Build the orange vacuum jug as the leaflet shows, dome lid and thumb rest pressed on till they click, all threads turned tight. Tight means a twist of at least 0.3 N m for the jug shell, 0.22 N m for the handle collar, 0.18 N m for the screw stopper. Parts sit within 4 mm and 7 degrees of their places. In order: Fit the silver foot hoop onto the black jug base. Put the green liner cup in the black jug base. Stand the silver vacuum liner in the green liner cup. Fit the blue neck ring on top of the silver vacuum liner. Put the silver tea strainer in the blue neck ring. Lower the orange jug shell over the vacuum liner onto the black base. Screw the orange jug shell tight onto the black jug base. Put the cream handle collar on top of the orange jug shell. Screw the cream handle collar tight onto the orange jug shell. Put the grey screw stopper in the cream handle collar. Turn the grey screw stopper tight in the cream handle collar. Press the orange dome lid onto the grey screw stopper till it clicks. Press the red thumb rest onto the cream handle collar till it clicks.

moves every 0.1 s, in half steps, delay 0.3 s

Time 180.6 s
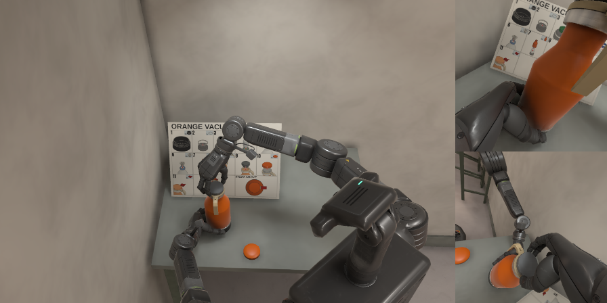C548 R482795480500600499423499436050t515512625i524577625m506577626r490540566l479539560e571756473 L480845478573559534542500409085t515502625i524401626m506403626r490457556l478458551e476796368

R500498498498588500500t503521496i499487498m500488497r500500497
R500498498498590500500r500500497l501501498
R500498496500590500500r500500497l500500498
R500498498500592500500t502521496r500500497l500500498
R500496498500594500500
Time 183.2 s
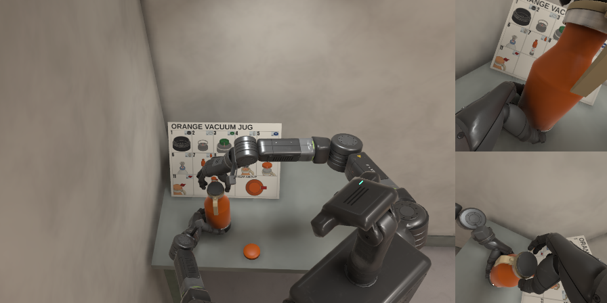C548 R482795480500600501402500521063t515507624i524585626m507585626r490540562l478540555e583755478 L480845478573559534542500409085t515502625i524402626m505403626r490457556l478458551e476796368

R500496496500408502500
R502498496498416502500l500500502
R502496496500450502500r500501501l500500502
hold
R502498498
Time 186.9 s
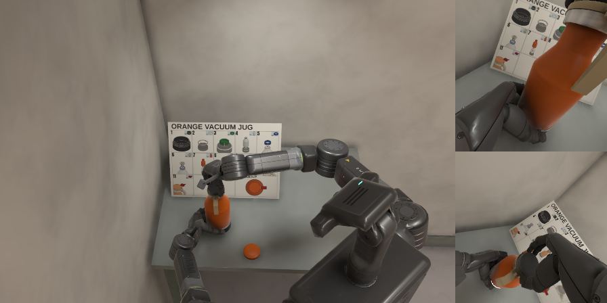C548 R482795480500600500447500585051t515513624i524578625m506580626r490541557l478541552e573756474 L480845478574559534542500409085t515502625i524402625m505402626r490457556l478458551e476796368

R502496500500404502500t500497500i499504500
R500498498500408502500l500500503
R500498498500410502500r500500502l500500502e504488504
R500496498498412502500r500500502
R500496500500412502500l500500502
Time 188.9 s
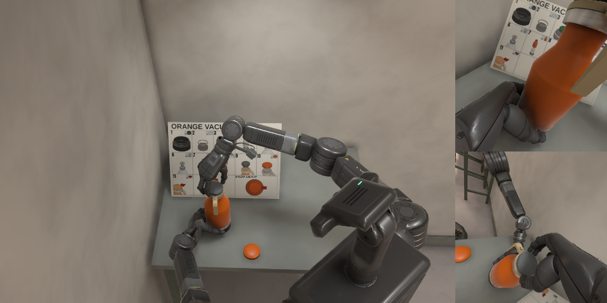C548 R482795480499600500425499434051t515513624i523579625m506579625r490540566l479539560e571754474 L480845478574559534542500409085t515502625i524402625m506402626r490457556l478458551e476796368

R502498498500536500500t502524496i499489498m500489497
R502498498502572498500t502522496r500500497l501500497
R502498500502590500500t502523495i499487498m499487496r500500497l501501497e563492525
R502498498500590502500m499487497e547494516
R502496498498580502500r500500497l500500498e526510505
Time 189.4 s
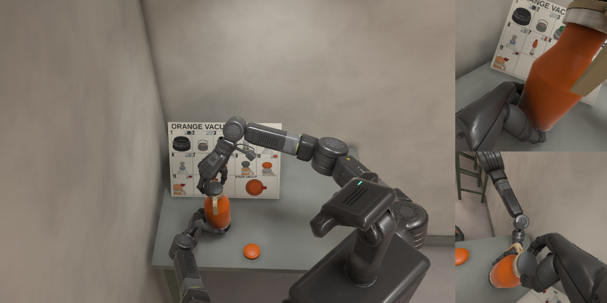C548 R482795480500600500418500443047t515516624i524578625m507578625r490540563l479539557e574755475 L480845478574558534542500409085t515502625i524401625m506402626r490457556l478458551e476796368

R500496496498556500500r499500497l500500498
R498498498500538500500 Lt503469500i498514502
R500496500500530500500t504524496r500501498l500501498
R502496498500528500500
R502496498500530500500t507524496r500501498
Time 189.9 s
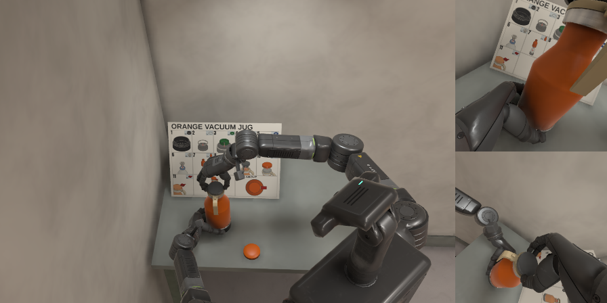C548 R482795480500600500400500510046t513516624i524577625m506577625r490540559l479540554e584756478 L480845478574559534542499409085t515502625i524401625m506402626r490457556l478458551e476796368

R500498498500526500500
R500498498500520500500t508524495r499501499l500501499
R500498498502514500500
R502498498502510500500
R502498498500498500500t509525495i497489498r500501499 L502498498500500500500
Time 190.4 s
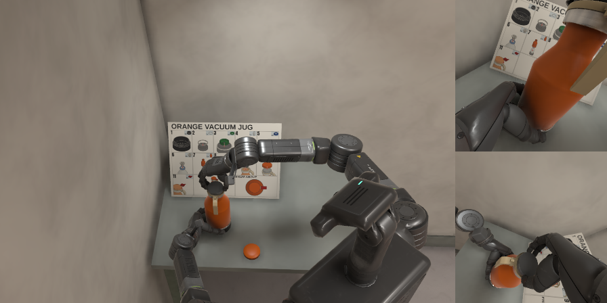C548 R482795480499600500406500535046t512515624i525576625m506577625r490541557l479541552e583756478 L480845478574559534542499409085t515502625i524401625m506402626r490457556l478458551e476796368

hold
hold
hold
hold
R500496498500504500500t507519497i499491499m500491498
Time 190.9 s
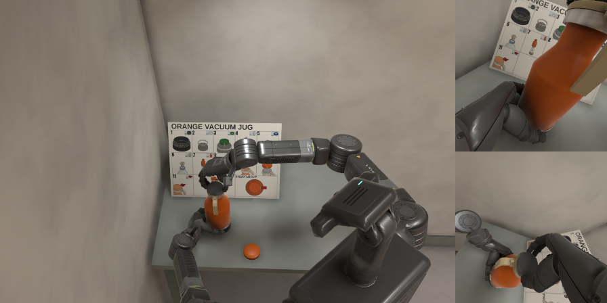C548 R482795480500600500407500538046t513515624i524577625m506577625r490542556l478542551e583756478 L480845478574559533541499409085t515502625i524401625m506402626r490457556l478458551e476795369

Rt502506500i500497500m500497500
R500496498500504500500t500499500i500501500m500501500
R500496498500506500500t500499500 L500496498
Rt501499500i499502500m500502500
R502492498t501498500i499502500m500502500
R502468498500498502500t501495500i500506500m500506500r500499501l500499501
R506444492500494502500t502490500i500511500m500510500r500497503l501498503
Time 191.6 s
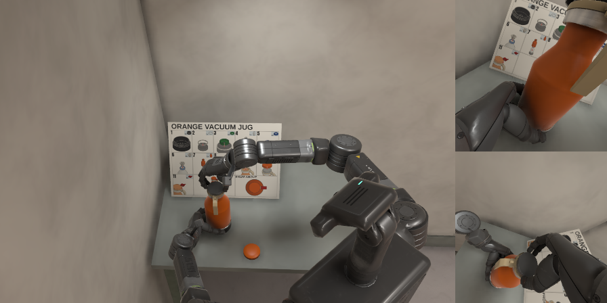C548 R482795480500600500408500540050t512513624i524578625m506578626r490543556l478542551e583756478 L480845478574559533541499409085t515502625i523401625m506402626r490457556l478458551e476796368

R530448467502486500500t501487500i500515500m500515500r500498506l501498505
R557468439502478500500t501486500i500512500m500515500r500499504
R574494425500472500500i500509500r500500503
R576512423500470500500r500501504l500500502e566510509
R574530423500466500500e564514505
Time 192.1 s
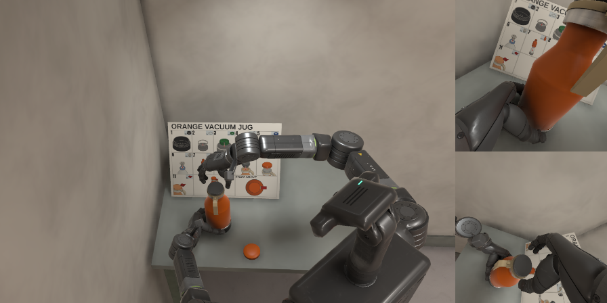C548 R483787479499600500407499538065t514506625i524587625m507586626r490540558l478540553e585752479 L480845478574559533542499409085t515502625i523401625m506402626r490457556l478458551e476796368

R570544425498464500500l500500502e564522501
R559560435498466500500r500500502l500500502 Li500514502m499517499
R551574444498466500500
R538588460500470500500
R525598473500476500500
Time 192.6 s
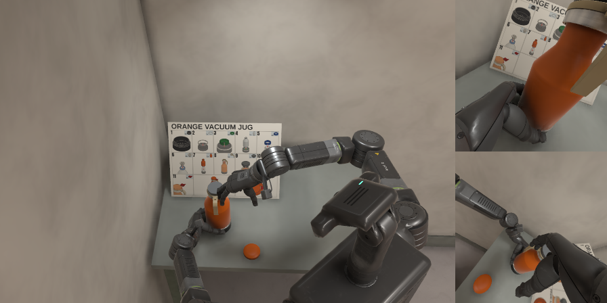C548 R501789460498600501401498512089t514494624i524599625m507599626r490541564l478539557e602756481 L480845478574559534542499409085t515502625i523401625m506402626r490457556l478458551e476796368

R513604485500484500500l501500501 L500498498
R502604494
R500600498500498500500
R500590498e501534484
R500574498e499526488
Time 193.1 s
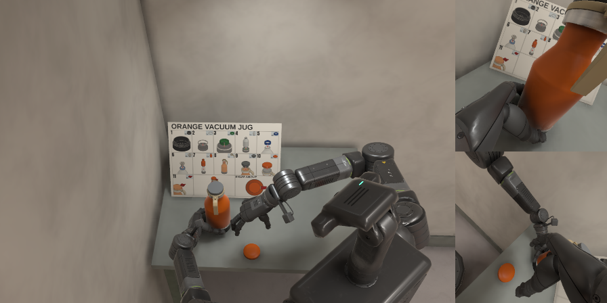C548 R512815449498600500401498485089t514494624i524599625m507599626r490541566l478539559e611767477 L480845478574559534542500409085t515502625i524402626m505402626r490457556l478458551e476796368

R500554496
R502528496
R500506498
hold
hold
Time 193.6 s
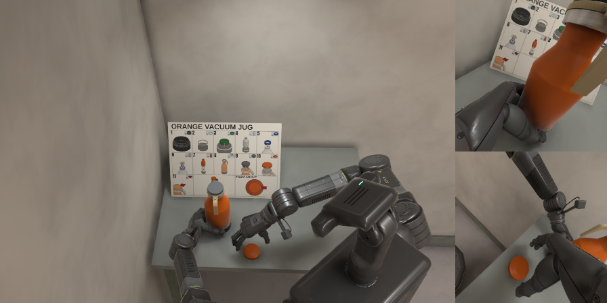C548 R512836449498600500401498483089t514494624i524599625m507599626r490541566l479539560e611776473 L480845478574558534542500409084t515502625i524403626m505402626r490457556l478458551e476796368

hold
R500498498
hold
R500510500t501505500i500495500m500496500
R500530500
R500542500i500495500m500496500
R500542498t500504500i500496500m500496500
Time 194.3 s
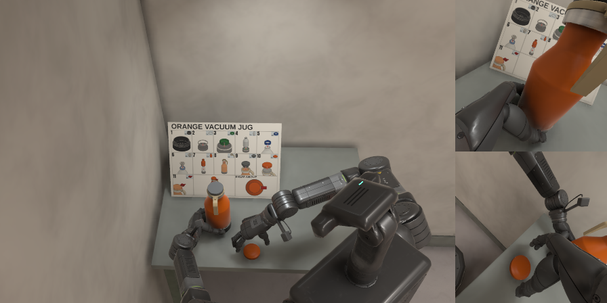C548 R512838449498600500401498484089t514494624i524599625m507599626r490541566l479539560e611776473 L480845478574559534542500409084t515502625i524403626m505402626r490457556l478458551e476796368

R500528498t500505500i500495500m500495500
R502514498
Rt500504500i500495500m500495500
Rt500504500i500495500m500495500
Rt500504500i500495500m500495500
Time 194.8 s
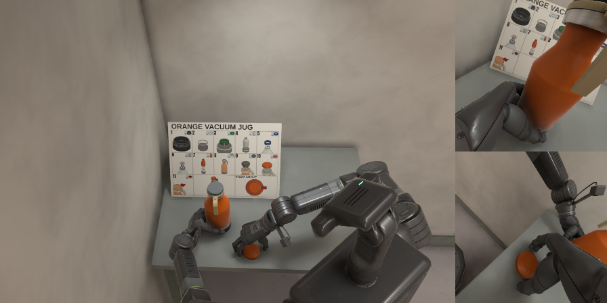C548 R512848449498600500401498484073t515502625i523590625m506592626r490541566l479539560e610780471 L480845478574559534542500409084t515502625i524403626m505402626r490457556l478458551e476796368

Rt500504500i500495500m500495500
Rt500504500i500495500m500495500
Rt500504500i500495500m500495500
Rt500504500i500495500m500495500
Rt500505500i500495500m500495500
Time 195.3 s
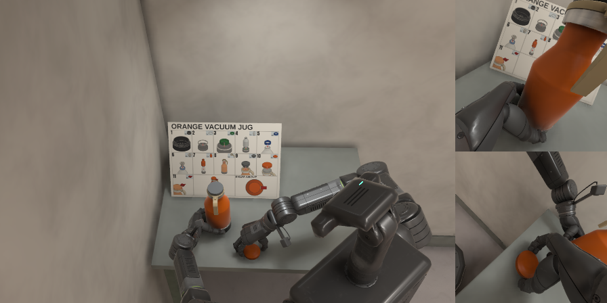C548 R512848449498600500401498484061t515507624i523583625m506584626r490541566l479539560e610780471 L480845478574559534542500409084t515502625i524403626m505402626r490457556l478458551e476796368

Rt500499500i500501500m500494500 Li497513502m501517499
Rt500503500i500499500m500499500
Rt500510500i500496500m500497499r500500498l500500498
Rt501517499i500493499m500495498r500500497
Ri499493499m500493498l501500497
Rt501516498i499492499m500492498r500500497l501500497
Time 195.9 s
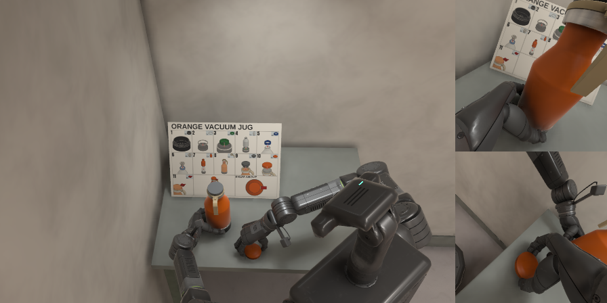C548 R512848449498600500401498484056t515508624i524579626m506579626r490541566l479539560e610780471 L480845478574559534542500409085t515502625i523401626m506402626r490457556l478458551e476796368

Ri499492499r500500497
R500482498l500500498
R500456498500502500500r500500497l500500498
R498428500500510500500
R498408502500522500500r500501497l500501498
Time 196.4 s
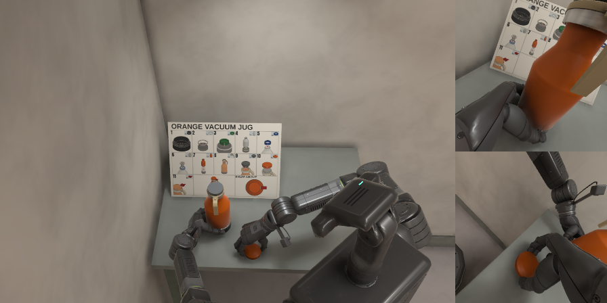C548 R512848449498600500401498484053t515510624i524578625m506579625r490541561l479539556e610780471 L480845478574559534542500409085t515502625i523401626m506402626r490457556l478458551e476796368

R494398504500534500500
R490396508500540500500e489478512
R485398511500544500500r499501498l500501498e475478513
R479398517500548500500e459478512
R475404521500552500500e446480510
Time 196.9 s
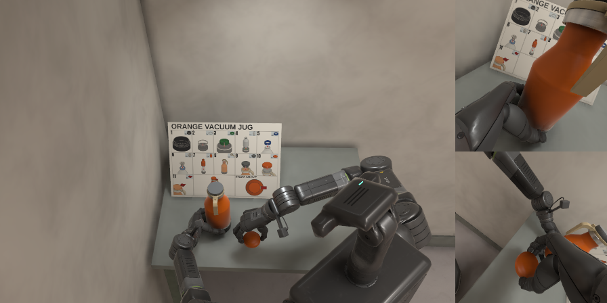C548 R511827450498600500400498502053t515510624i524578625m506579625r490541558l479540553e611776473 L480845478574559534542500409085t515502625i523401626m506402626r490457556l478458551e476796368

R469404529500554500500e434474509
R462412536500552498500
R454422544500552498500 Lt502469500i500515502
R446430552502552498500
R441442557502548500500
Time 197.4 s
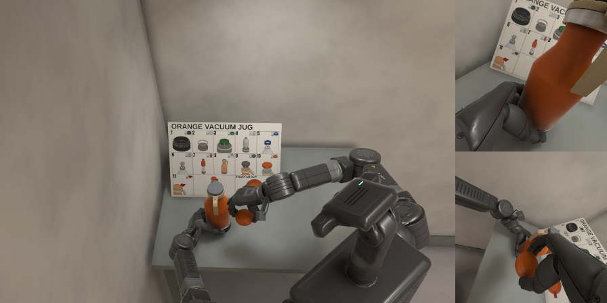C548 R505803456497600501409497542053t515510624i524578625m506579625r490542556l478541551e600770476 L480845478574559534542500409085t515502625i523401626m506402626r490457556l478458551e476796368

R439454561502544500500
R441472559500536500500
R448490552502528500500
R460506538502520500500e461486486
R477512525502512500500
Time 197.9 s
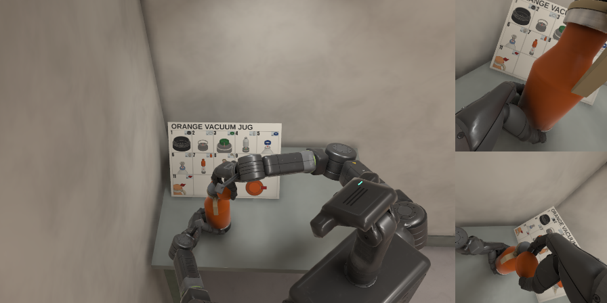C548 R489786472499600501440498580053t515510624i524578625m506579625r490542556l478541551e579762475 L480845478574559534542499409085t515502625i524402626m506403626r490457556l478458551e476796368

R492504510
hold
R502498498
hold
R502502498
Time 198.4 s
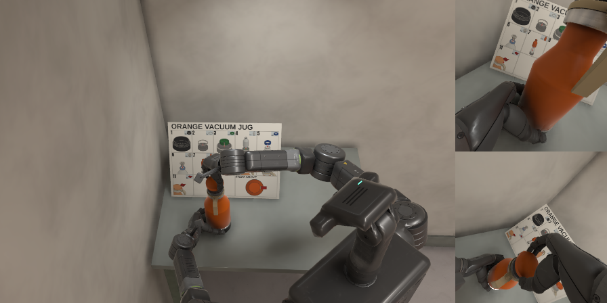C548 R482787480500600502451498587053t515510624i524578625m506579625r490542556l478541551e570759472 L480845478574559534542499409085t515502625i524402626m506403626r490457556l478458551e476796368

R502504498500502500500
R502508498
R502508500
R504508500
R504508500
